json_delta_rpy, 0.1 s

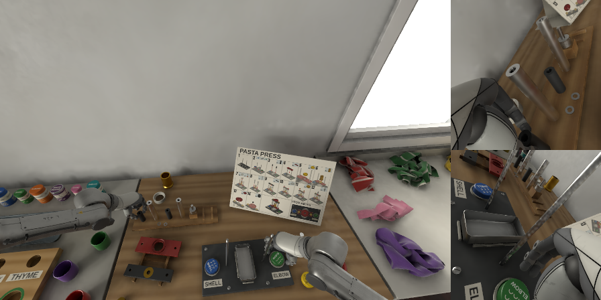R 381 -236 854, 0 0 -100, 71 70 0, 58, tips 13 14 134, 25 88 136, 7 88 135, -11 44 71. L 607 318 865, 0 0 -100, -71 70 0, 9, tips 16 -33 134, 17 -69 136, 7 -47 80, -11 -44 72. Base. Head -6 41. Camera 138 -8 1618, 75 -8 -66, -11 -99 0

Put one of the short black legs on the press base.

{"left": {"grip": 0.00, "thumb": {"thumb_x": 1.0, "thumb_y": -9.0, "thumb_z": -3.9}, "index": {"index_x": 0.9, "index_y": 9.1, "index_z": -3.9}, "middle": {"middle_x": 0.0, "middle_y": 0.0, "middle_z": -2.0}, "ring": {"ring_x": 0.0, "ring_y": 0.0, "ring_z": -1.0}}}
